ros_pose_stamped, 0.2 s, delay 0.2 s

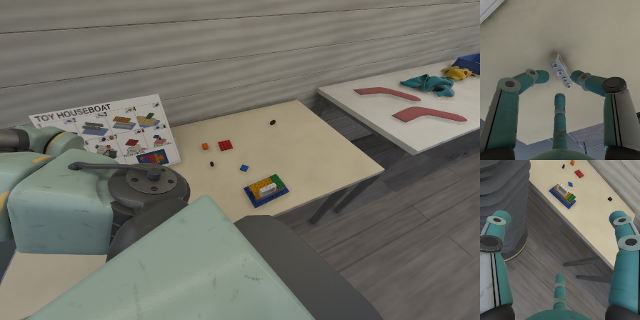R 386 -188 274, -4 82 -56, 100 3 -2, 142, tips 0 -82 147, 71 41 147, -71 41 147. L -66 561 70, 0 0 -100, 94 -35 0, 38, tips 0 27 146, 23 -13 146, -24 -14 147. Base. Camera 74 59 574, 44 49 -75, 75 -67 0
right_pose: {position: {x: 0.3855, y: -0.1876, z: 0.2745}, orientation: {x: -0.620, y: -0.630, z: -0.317, w: 0.342}}
right_gripper: {position: 0.1421}
right_thumb: {thumb_x: 0.0000, thumb_y: -0.0818, thumb_z: 0.1467}
right_index: {index_x: 0.0707, index_y: 0.0408, index_z: 0.1467}
right_middle: {middle_x: -0.0707, middle_y: 0.0408, middle_z: 0.1467}
left_pose: {position: {x: -0.0664, y: 0.5615, z: 0.0701}, orientation: {x: -0.822, y: -0.570, z: -0.001, w: 0.001}}
left_gripper: {position: 0.0377}
left_thumb: {thumb_x: 0.0000, thumb_y: 0.0269, thumb_z: 0.1463}
left_index: {index_x: 0.0230, index_y: -0.0132, index_z: 0.1465}
left_middle: {middle_x: -0.0235, middle_y: -0.0136, middle_z: 0.1467}
base: {forward: 0.0000, left: 0.0000, turn_left: 0.000}

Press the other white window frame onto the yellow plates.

right_pose: {position: {x: 0.3853, y: -0.1876, z: 0.2746}, orientation: {x: -0.620, y: -0.631, z: -0.318, w: 0.342}}
left_pose: {position: {x: -0.0667, y: 0.5608, z: 0.0404}, orientation: {x: -0.822, y: -0.570, z: -0.001, w: 0.001}}
left_gripper: {position: 0.0379}
left_thumb: {thumb_x: 0.0000, thumb_y: 0.0266, thumb_z: 0.1463}
left_index: {index_x: 0.0231, index_y: -0.0132, index_z: 0.1464}
left_middle: {middle_x: -0.0234, middle_y: -0.0138, middle_z: 0.1467}
base: {forward: 0.0001, left: -0.0001, turn_left: 0.000}
